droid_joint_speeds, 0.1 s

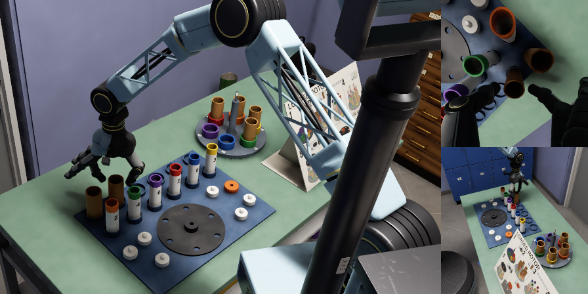R joints -24 54 16 88 -20 42 -19, 671 429 970, 0 -1 -100, 37 93 -1, 56, tips 0 -41 175, 30 124 157, 0 38 178, -30 125 157. Torso joints 666. Camera -465 525 2007, 74 -26 -62, -25 -96 10

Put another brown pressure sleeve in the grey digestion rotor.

[-0.01, 0.03, -0.01, -0.02, -0.01, -0.01, 0.01, 0.68, 0.000, 0.000, 0.000, 0.000, 0.000, 0.000, 0.000, -0.016, 0.000, 0.000, 0.000, 0.000, 0.000]
